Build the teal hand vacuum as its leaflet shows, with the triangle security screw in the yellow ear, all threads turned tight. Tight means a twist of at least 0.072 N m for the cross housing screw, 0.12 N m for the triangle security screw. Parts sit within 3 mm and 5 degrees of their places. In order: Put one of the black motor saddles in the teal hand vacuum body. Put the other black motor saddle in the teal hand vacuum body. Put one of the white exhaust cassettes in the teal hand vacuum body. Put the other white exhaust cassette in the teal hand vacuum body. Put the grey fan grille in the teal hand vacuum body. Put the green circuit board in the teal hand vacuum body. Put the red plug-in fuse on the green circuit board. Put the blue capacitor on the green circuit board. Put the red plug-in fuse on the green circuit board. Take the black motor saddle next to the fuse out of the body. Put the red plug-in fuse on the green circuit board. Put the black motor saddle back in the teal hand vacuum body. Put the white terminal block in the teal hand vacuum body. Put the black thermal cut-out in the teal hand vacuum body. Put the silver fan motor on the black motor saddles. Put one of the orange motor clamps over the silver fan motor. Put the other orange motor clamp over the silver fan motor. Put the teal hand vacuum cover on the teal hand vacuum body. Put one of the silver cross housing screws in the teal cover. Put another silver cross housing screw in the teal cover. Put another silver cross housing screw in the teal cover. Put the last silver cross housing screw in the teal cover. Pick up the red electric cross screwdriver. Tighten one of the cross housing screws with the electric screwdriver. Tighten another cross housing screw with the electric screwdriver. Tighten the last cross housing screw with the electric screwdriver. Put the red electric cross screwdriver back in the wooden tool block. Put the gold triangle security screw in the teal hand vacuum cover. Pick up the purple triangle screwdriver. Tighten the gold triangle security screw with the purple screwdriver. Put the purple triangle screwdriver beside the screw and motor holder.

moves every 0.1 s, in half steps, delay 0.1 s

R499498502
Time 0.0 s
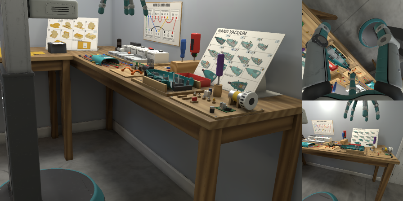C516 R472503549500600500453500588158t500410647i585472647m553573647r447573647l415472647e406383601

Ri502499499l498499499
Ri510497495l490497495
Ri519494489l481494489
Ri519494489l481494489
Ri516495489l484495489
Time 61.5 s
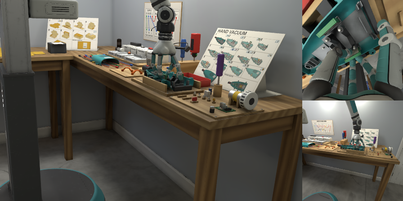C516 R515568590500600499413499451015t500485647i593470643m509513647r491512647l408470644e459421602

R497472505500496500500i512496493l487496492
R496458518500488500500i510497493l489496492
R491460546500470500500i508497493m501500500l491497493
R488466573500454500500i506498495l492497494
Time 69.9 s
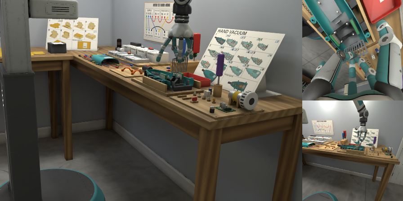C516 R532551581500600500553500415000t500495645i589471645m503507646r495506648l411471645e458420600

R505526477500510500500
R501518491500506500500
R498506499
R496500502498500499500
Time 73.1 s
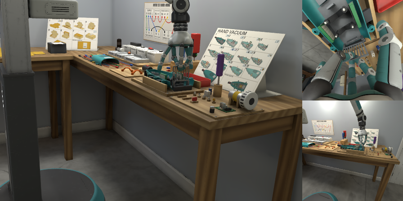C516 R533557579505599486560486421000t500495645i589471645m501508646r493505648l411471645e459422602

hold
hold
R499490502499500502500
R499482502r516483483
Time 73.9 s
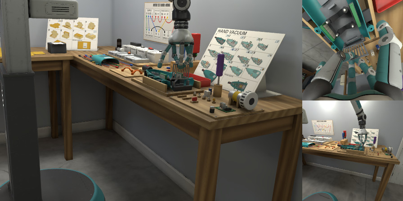C516 R533555579504599485560486421000t500495645i589471645m501508646r493506647l411471645e459421603

Rt499521484
R497498501503492495500t499521484r517480482
R496500500505486491500t499521485
R495498497505484489500t499521485
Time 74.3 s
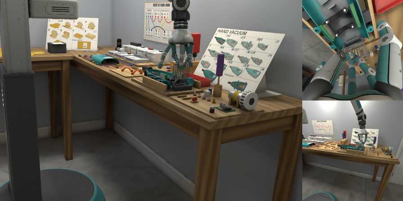C516 R533556579508599488564486424000t500495645i589471645m501508646r493505648l411471645e458420602

R497500498505484489500t499521485
R497502501504490493500t499521485
R497506501
R497506501
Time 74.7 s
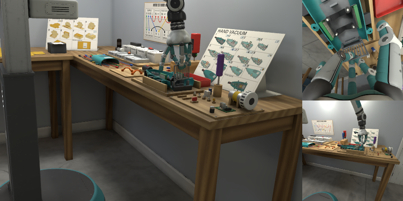C516 R533556579514599491569484429000t500495645i589471645m501508646r493505648l411471645e457419601

R496506500
R494504499
R492502498
R496500500498500503500
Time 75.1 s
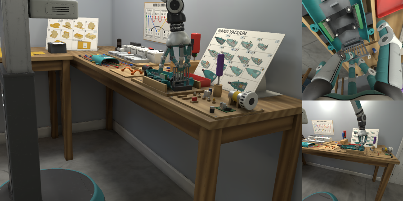C516 R532558578513599491569484429000t500495645i589471645m501508646r493505648l411471645e457420600

R501502503497500505500
R504506505497500505500
R503508502497500505500
R501508503t499520485r518480480
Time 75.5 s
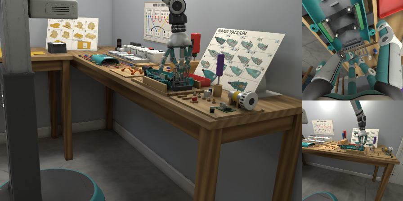C516 R533559579509599489569485429000t500495645i589471645m501508646r493505648l411471645e459422601

R499508502499500502500
R499508502
R497510501
R498510499
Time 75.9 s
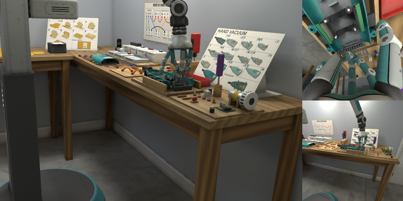C516 R533562579508599488569486430000t500495645i589471645m501508646r493505647l411471645e460424601

R498510499
R497508501
R497508501
R497506501
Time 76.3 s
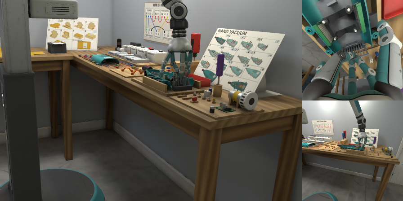C516 R533564579508599488569486429000t500495645i589471645m501508646r493505647l411471645e461426601

hold
Rt500520486r516479481
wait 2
Rt500512492m494488492r510488490
Rt500501499m500499499r501499499
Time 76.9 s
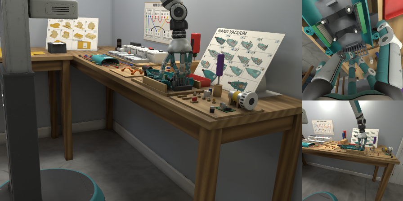C516 R533565579509599488569486429001t500494646i589471645m502509647r492506648l411471645e461426601

Rt500499500m500501500r500501500
Rm501501500
Rt500500499r500500499
Rt500499499m501500499r500500499
Rt500496499m502502499r498503499
Rt500492500i511496494m505503499r498505499l489496494
Rt500492501i513496492m505502500r500505499l487496492
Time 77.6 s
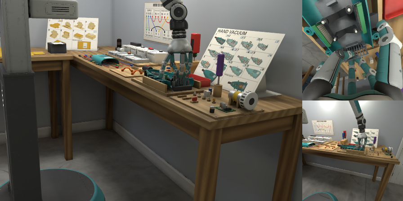C516 R533565579508599488569486429007t500491645i589471645m504511646r490508647l410471645e461426601

Rt500495501i515495490l484495490
R497490501i512496491l488496491
R497470501i509497494l489496491
R491452504502496504500
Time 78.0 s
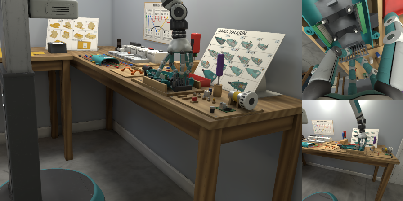C516 R533564579508599488569486429015t500484646i605466635m508513646r490512647l394466635e460424601

R474444508507488507500i504499497l495498496
R460450508513484510500i503499497m501500500l497499498
R453462511513484510500i503499497
R458480512511486509500
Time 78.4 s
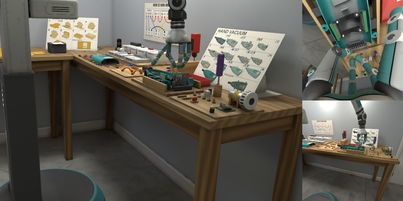C516 R527553581504600495576494435015t500484646i611464631m509513646r490512647l387463629e455416601

R469498509507490507500
R481508505504494505500
R489506503
hold
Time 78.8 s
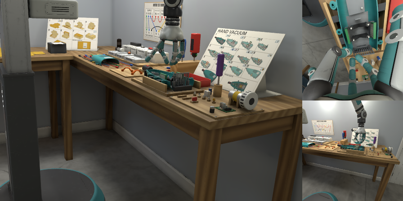C516 R521553583500600500580500440015t500484646i612463629m509513646r490512647l387463629e454415600

hold
hold
hold
hold
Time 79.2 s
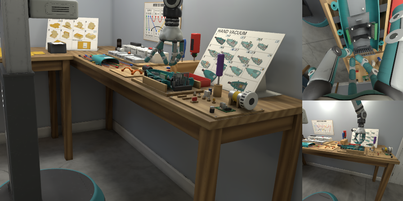C516 R521553583499600500580500440015t500484646i612463629m509513646r490512647l387463629e454415600

B500498500
B500492500
B500482500
B499471500
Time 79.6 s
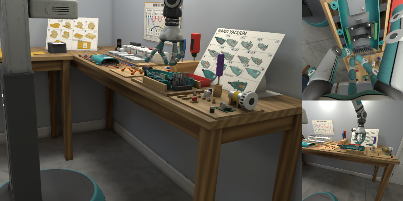C516 R522553581500600499580500440015t500484646i612463629m509513646r490512647l387463629e456415597

B499461500
B499452500
B499446500
B499443500
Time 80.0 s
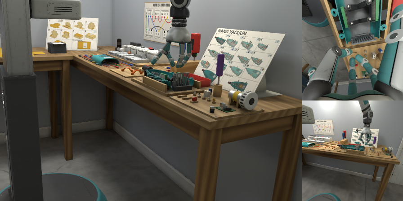C516 R530553565500600500580500440015t500484646i612463629m509513646r490512647l387463629e465415579

B499441500
B499440500
B498442500
B498446500
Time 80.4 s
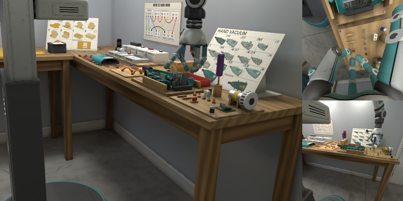C516 R542553541499600500580500440015t500484646i612463629m509513646r490512647l387463629e476415556

B499452501
B500459501
B500468500
B499478499
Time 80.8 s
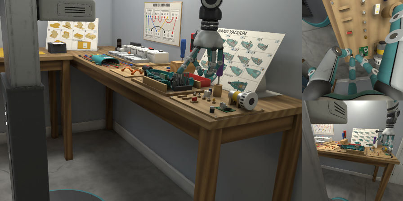C516 R551553523499600500580500440015t500484646i612463629m509513646r490512647l387463629e485415540

B499489500
hold
hold
hold
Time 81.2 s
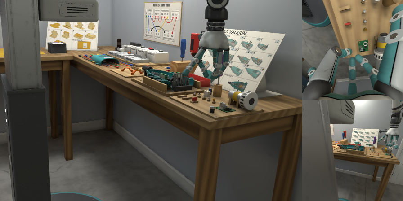C516 R553553520500600500580500440015t500484646i612463629m509513646r490512647l387463629e486415537

hold
hold
hold
hold
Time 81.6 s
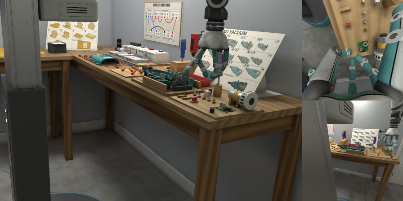C516 R553553520499600500580500440015t500484646i612463629m509513646r490512647l387463629e486415537

hold
R511498497
R526500492
R535518489
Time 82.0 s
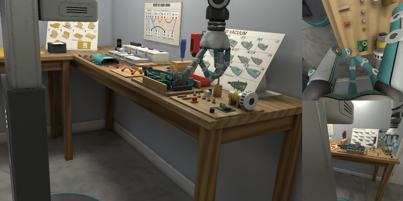C516 R556553519499600500580500440015t500484646i612463629m509513646r490512647l387463629e487417537

R539534486
R535542489
R527540491499500497500
R515532495
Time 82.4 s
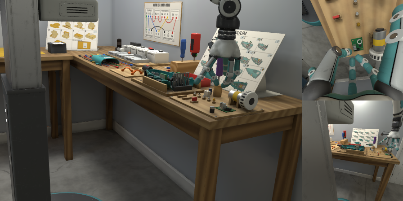C516 R564562516499600500580500440015t500484646i612463629m509513646r490512647l387463629e493427535

R507524497
R502512501
hold
hold
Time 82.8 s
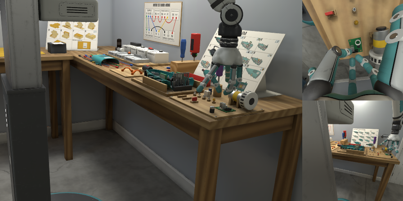C516 R565565516500600500580500440015t500484646i612463629m509513646r490512647l387463629e495431535

R497498501
R497500501t500498500m501502500r499502500
R498514499t500495500m503504500r497505500
R498528499
R498538499500502500500
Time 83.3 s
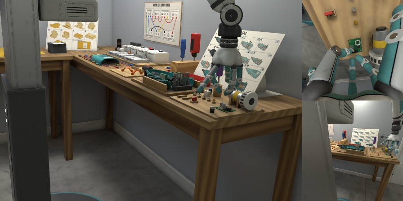C516 R565568516500600500580500440021t500481646i612463629m510514646r489514646l387463629e496433534

R497538501
R497532501
R497522501
R497512501
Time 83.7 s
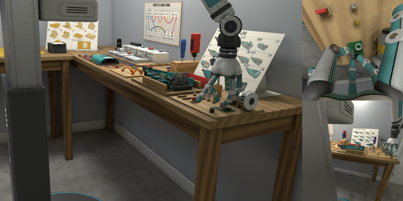C516 R565576516500600500580500440026t500479646i612463629m512516646r487517647l387463629e498439534

hold
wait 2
Rt500503500m498498500r502497500
Rt500504500m497496500r503496500
Rt500504500r503496500
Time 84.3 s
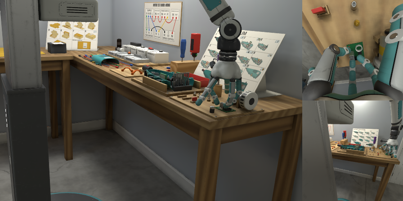C516 R565577516500600500580500440024t500480646i612463629m511516646r488516647l387463629e498439534

Rt500504500m497496500r504496500
Rt500504500m497496500r504496500
Rt500504500m497496500r504495499
Rt500499500m497496500r500499499
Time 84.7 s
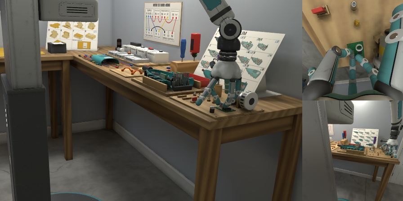C516 R565577516500600500580500440014t500484647i612463629m508512647r491513648l387463629e498439534

Rt500505498m498497498r503495497
Rt500514492i496501504m493491493r508489492l503501502
Rt500522486i494502505m490487488r512484488l506502505
R497486501t500516490m492490492r510486491l506502505
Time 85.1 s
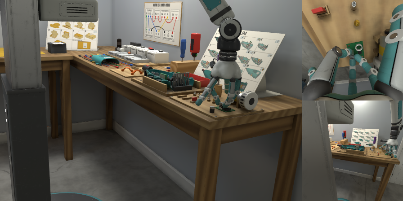C516 R565577516500600500580500440011t500486646i612464630m507509646r492512647l389464631e498439534

R497468501i494502505r510486490l506502505
R491454511i494502505m492494495r510485490l506502505
R479448530i494502505l506502505
R469448554i494502504m491495494l506502504
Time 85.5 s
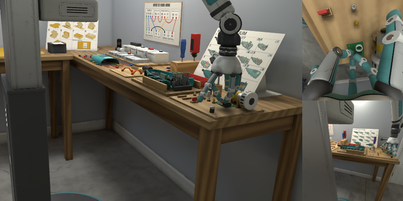C516 R564570518500600500580500440010t500487645i604466637m507507645r492512647l396466637e495431536

R459454574i494502504l506502504
R451460587i495502504r511484489l506502504
R445462593i494502504l506502504
R443466596i496501502m491495495l505502503
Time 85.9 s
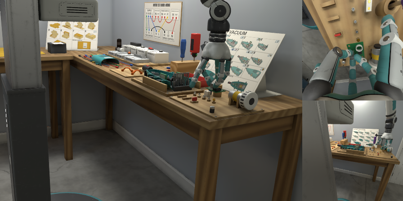C516 R555561534500600499580499440010t500487645i598468641m507508645r491512647l403468641e489418545

R444468599502500501500t500515491i500500499m490494494r511483488
R444472599t500516490i500500499m489493493r512482487
R444476599t500518488i498501501m488492491r513481485l501500500
R441480600t500520486i495502503m487490490r515479483l502500501
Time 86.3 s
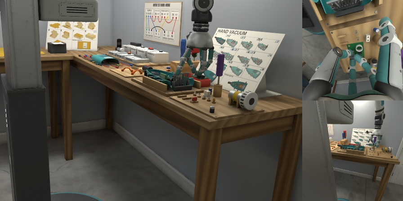C516 R543554556500600499580499440009t500487645i595469642m506508645r491512647l407470644e482408557

R443482601i494502503
R444486599i496501502m487491491l502501501
R444490599t500519487
R442496598502498501500
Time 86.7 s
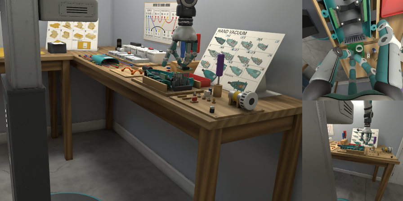C516 R531551578500600499580499440009t500488645i590471645m506508645r491512647l409470645e476402569

R441500600
R445508597m487492491l501500500
R449518591
R454528578
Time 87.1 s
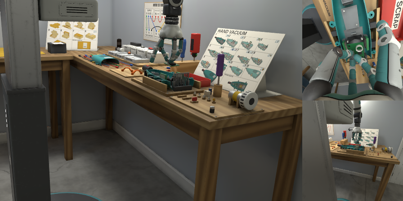C516 R519552600500600499580499440009t500488645i589471645m506508645r491512647l410471645e471402581

R461536563
R472542546t499519487r516478482
R482546529
R490542517
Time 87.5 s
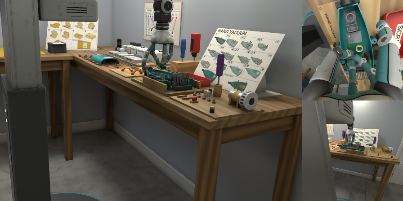C516 R511561613500600499580500440009t500488645i589471645m506508645r491512647l411471645e473408590

R494534506
R497520501t499519488m487493492
hold
Rt499519488r517478481
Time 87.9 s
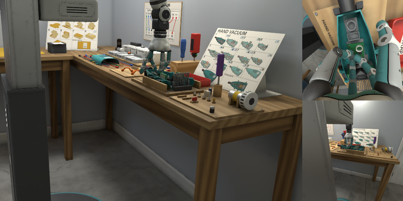C516 R510568615500600500580500440009t500488645i589471645m506508645r491512647l411471645e475412592

R499498497
hold
hold
Rt499519487r517477480
R501498494
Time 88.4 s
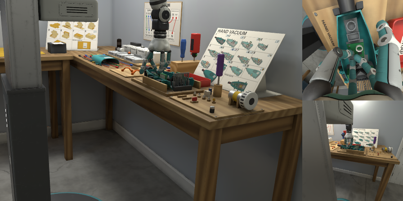C516 R510568615500600500580500440009t500488645i589471645m506508645r491512647l411471645e475412592

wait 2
Rt499518488m487493492
Rt499518488r518476479
hold
R500500500494498501500
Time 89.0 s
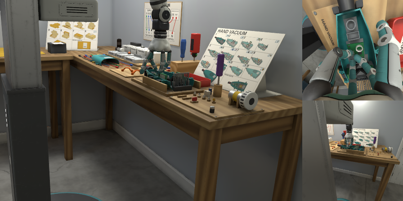C516 R511568614500600500580500440009t500488645i589471645m506508645r491512647l411471645e475412592

R499500502488496500500
R499500502486496501500
R500498500487496502500t499518488m487494492r518476478
R501500498
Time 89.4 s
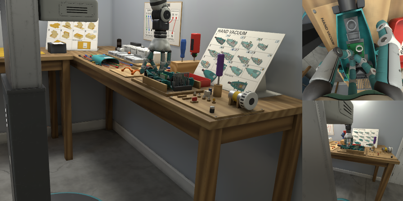C516 R511568615499600492582496443009t500488645i589471645m506508645r491512647l411471645e475413595

R499502497
R499504497498500499500
R499504497
R499504497
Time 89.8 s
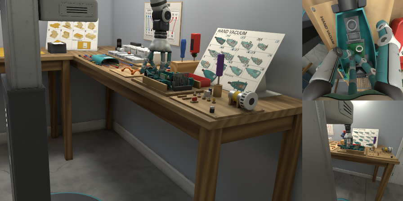C516 R511569615499599489582494443009t500488645i589471645m506509645r491512647l411471645e475415596

R499504497t499518488m487495493r519476477
R499504497
R499506497
R498506499
